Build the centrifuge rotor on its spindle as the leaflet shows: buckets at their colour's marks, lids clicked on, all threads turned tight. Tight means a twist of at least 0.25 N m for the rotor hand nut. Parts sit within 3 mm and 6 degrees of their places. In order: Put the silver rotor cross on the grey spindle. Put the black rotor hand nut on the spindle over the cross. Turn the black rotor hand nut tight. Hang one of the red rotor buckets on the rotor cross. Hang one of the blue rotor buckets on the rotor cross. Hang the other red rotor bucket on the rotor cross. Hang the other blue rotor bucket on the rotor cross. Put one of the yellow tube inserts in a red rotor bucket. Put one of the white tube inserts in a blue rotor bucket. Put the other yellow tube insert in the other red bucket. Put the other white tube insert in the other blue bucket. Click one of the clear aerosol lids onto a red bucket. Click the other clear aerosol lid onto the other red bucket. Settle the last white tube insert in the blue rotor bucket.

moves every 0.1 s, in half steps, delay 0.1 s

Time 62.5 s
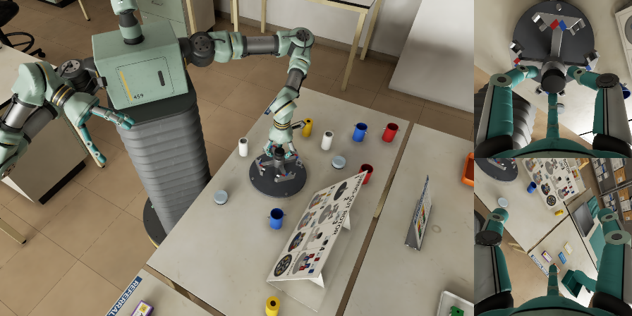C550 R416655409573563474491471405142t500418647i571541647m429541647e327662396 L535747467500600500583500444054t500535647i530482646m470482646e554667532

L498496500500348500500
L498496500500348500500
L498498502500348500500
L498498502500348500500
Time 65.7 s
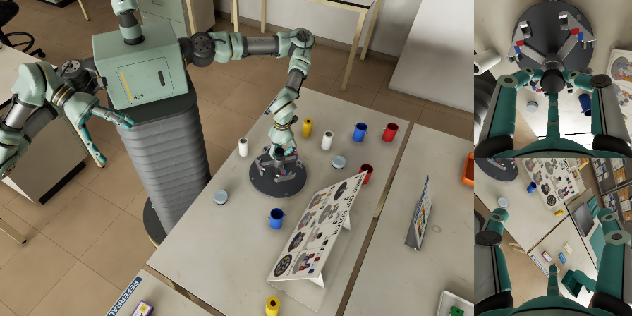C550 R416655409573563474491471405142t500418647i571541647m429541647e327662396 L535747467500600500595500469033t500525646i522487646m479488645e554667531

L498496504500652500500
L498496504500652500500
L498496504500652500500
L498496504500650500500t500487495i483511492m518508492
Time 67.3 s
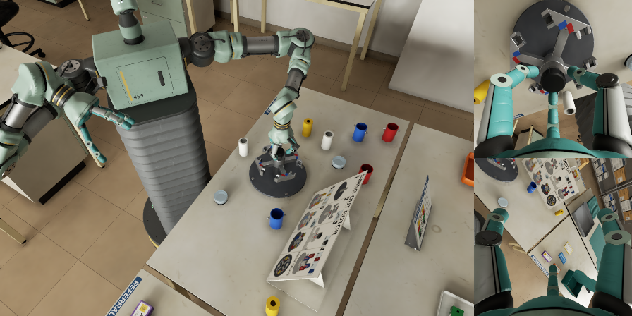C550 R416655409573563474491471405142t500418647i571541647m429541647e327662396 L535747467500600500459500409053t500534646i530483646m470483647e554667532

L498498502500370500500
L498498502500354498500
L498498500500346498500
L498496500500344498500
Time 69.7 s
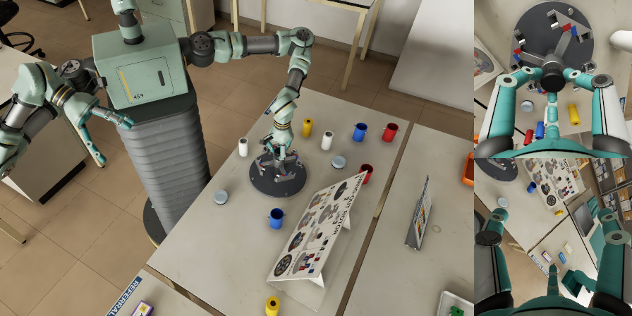C550 R416655409573563474491471405142t500418647i571541647m429541647e327662396 L535747467500600500408500538038t500527646i524487646m477486646e554666531

L498498502t500480490i472515483m526516483
Lt500479489i470516481m528517482
Lt500478489i469516480m529517481
L498494502500502500500i469516481
L498494502500520500500m528517482
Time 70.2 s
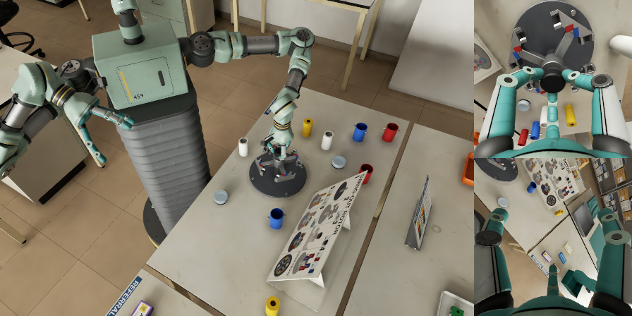C550 R416655409573563474491471405142t500418647i571541647m429541647e327662396 L535747467500600500406500535033t500524644i522489645m480487645e554666531

L498494502500544500500
L498496502500578500500
L498494502500604498500
L498494502500622498500
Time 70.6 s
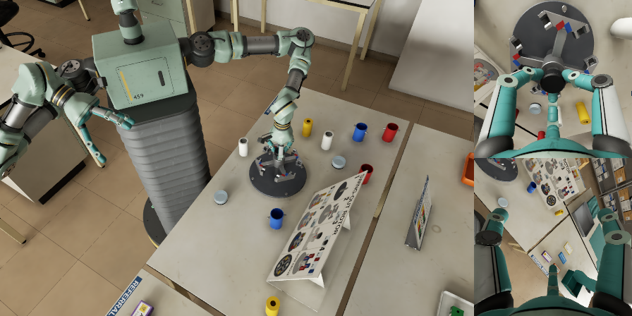C550 R416655409573563474491471405142t500418647i571541647m429541647e327662396 L535747467499600500420500560033t500524644i522488645m479488645e554666531

L498494502500628500500
L498494502500630500500
L498494502500632500500
L498494504500632500500
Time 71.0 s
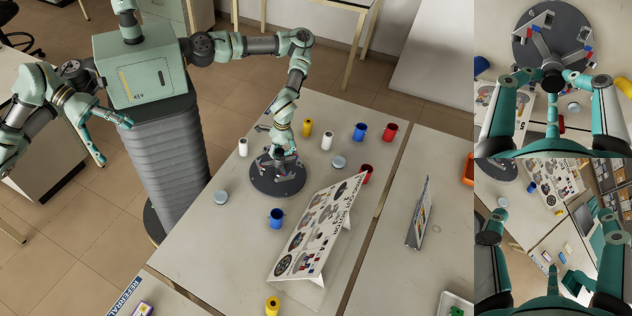C550 R416655409573563474491471405142t500418647i571541647m429541647e327662396 L535747467500600500488500599033t500524644i522488645m479488645e554666531

L498494504500632500500i470516481m530516482
L498494504500632500500
L498494502500632500500
L498494502500632500500
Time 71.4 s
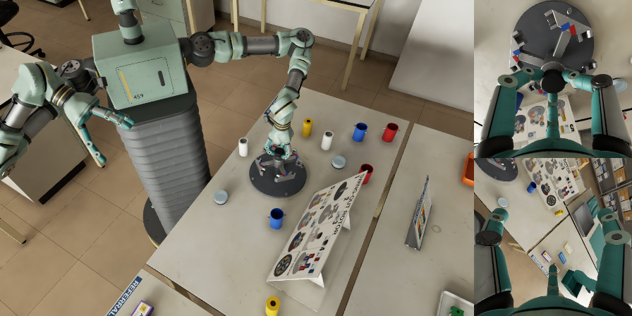C550 R416655409573563474491471405142t500418647i571541647m429541647e327662396 L535747467500600500552500586033t500524644i522488645m479487645e554667531

L498494502500630500500
L498494502500614500500
L498494502500596500500
L496494504500582500500
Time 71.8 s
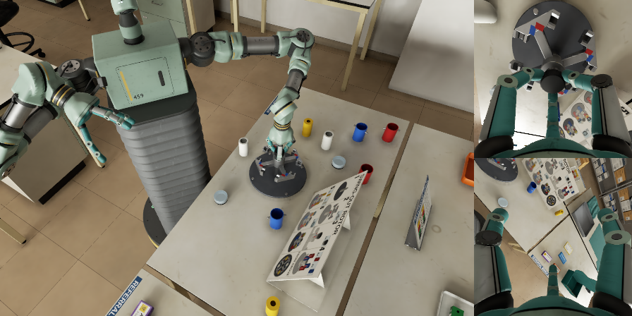C550 R416655409573563474491471405142t500418647i571541647m429541647e327662396 L535747467500600500597500526033t500524644i521488645m478488645e554667531

L498494504500576500500t500479490m531515481
L498494502500574500500
L498494502500572500500i473519482m533513480
L498496502500484500500
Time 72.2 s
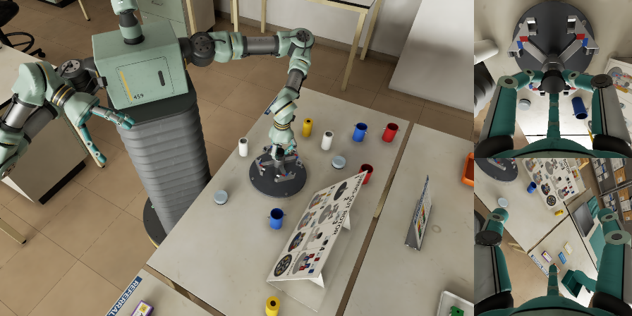C550 R416655409573563474491471405142t500418647i571541647m429541647e327662396 L535747467500600500599500489033t500524644i519486645m476489645e554667532

Li475521482m534511480
Lm535511480
hold
Li470517481m531514481
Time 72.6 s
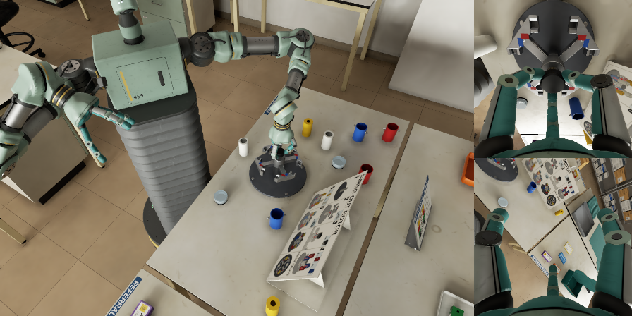C550 R416655409573563474491471405142t500418647i571541647m429541647e327662396 L535747467499600500600501500033t500524644i522489645m480487645e554667532

Lt500473485i463520472m536519473
L498496504500506500500t500472484i462521470m538520471
L498496504500514500500i461521469m538520470
L498496504500520500500
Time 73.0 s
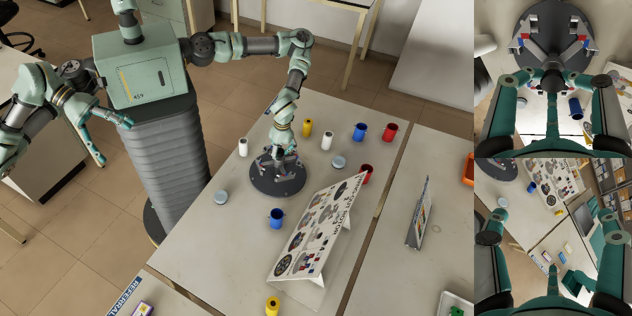C550 R416655409573563474491471405142t500418647i571541647m429541647e327662396 L535747467499600500600501500032t500524644i522489645m480487645e554667531

L498496504500522500500
L498496504500524498500
L498496502500522498500
L498496502500516500500t500472484i464523470m541517470
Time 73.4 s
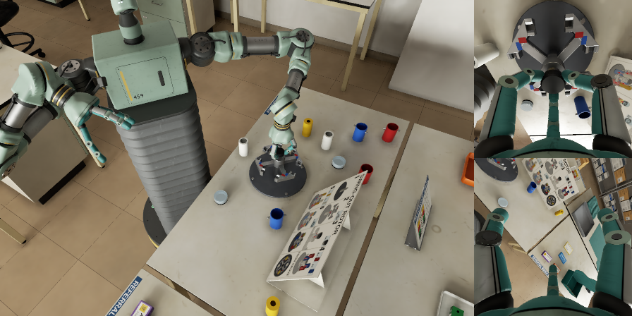C550 R416655409573563474491471405142t500418647i571541647m429541647e327662396 L535747467500600500599500488032t500524644i519487645m477489645e554667532

hold
Li466525471m542515470
hold
hold
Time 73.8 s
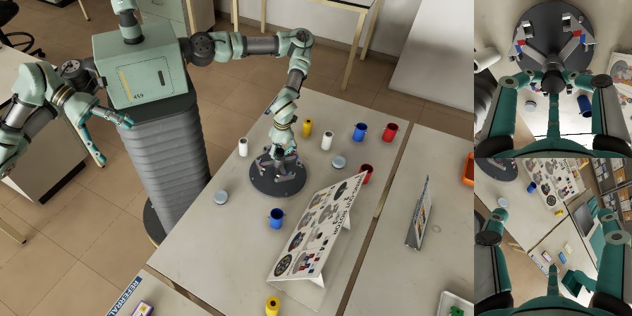C550 R416655409573563474491471405142t500418647i571541647m429541647e327662396 L535747467499600500599501483032t500524644i519486645m477489645e554667532

L496496502500510498500m543516469
L496496502500518498500
L496496502500522500500i467526471m543515469
L498496502500522500500
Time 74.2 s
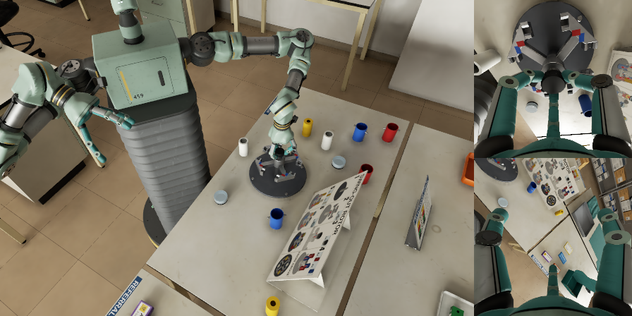C550 R416655409573563474491471405142t500418647i571541647m429541647e327662396 L535747467500600500598500479032t500524644i519487645m477489645e554667532

L498496502500516500500
hold
hold
Lm544514469
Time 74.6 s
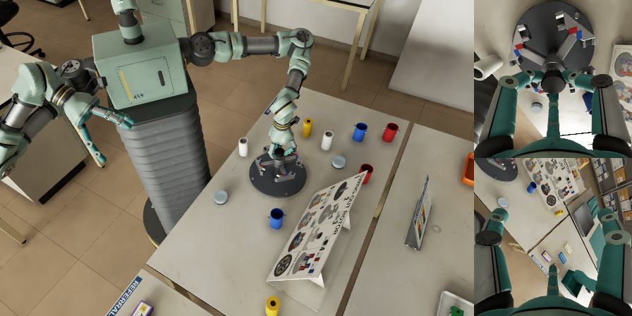C550 R416655409573563474491471405142t500418647i571541647m429541647e327662396 L535747467500600500596500472032t500524644i519487645m477489645e554667532

Li467527470
hold
hold
L496496502500512500500
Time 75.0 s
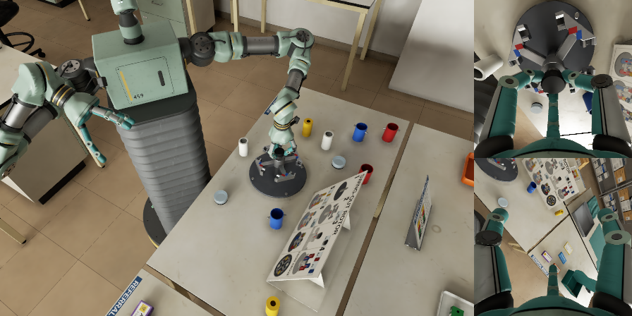C550 R416655409573563474491471405142t500418647i571541647m429541647e327662396 L535747467500600500596500472032t500524644i519487645m478488645e554667532

L496496502500520500500
L496496502500524500500
L496496502500522500500t499472484i468528470m544513468
L496496502500516500500
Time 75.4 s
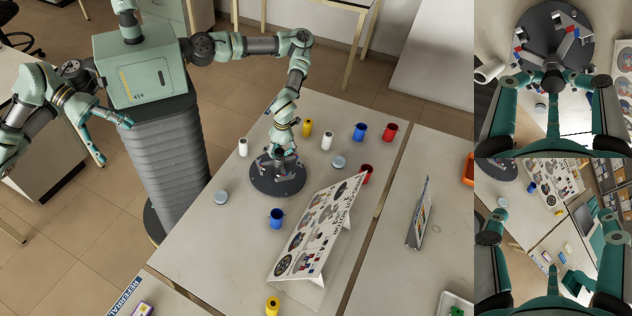C550 R416655409573563474491471405142t500418647i571541647m429541647e327662396 L535747467500600500593500464032t500524644i519487645m478488645e554667532

hold
hold
hold
L498496502500494500500t499478489i472520479m537514476
L498496502500486500500t500492497i490509495m514504495
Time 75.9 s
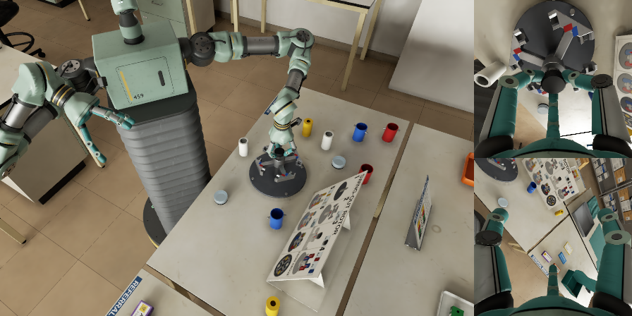C550 R416655409573563474491471405142t500418647i571541647m429541647e327662396 L535747467500600500592500461032t500524644i519487645m478488645e554667532

L498496502500484500500t500501500i501500500m500500501
L498496502500486500500t500502500i501499500m499499500
Lt500503500i502498500m498499500
L498498502t500503500i502498500m497498500
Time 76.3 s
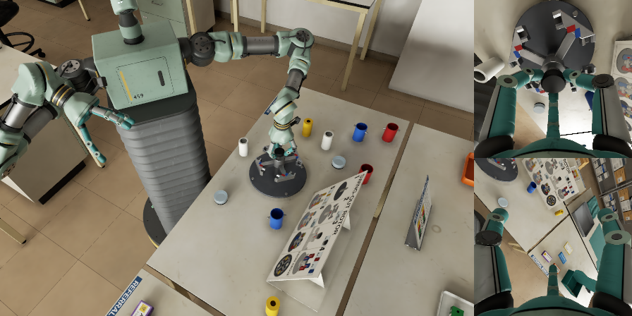C550 R416655409573563474491471405142t500418647i571541647m429541647e327662396 L535747467499600500595501468037t500527645i522487646m476487646e554667532

Lt500509501i509494500m493495500
Lt500507501i509496500
Lt500505501i507497500m495496500
Lt500502501i503499501m498498501
